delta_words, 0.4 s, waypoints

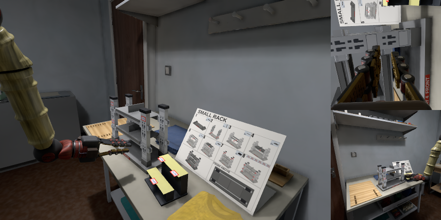R -175 372 654, 79 26 56, -22 97 -14, 19. Base. Camera 514, 0 29 96, 100 -1 0

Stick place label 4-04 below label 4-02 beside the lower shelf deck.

R right 104 down 7 near 111 tipnear 3 cw 4 tipleft 4 B500500500
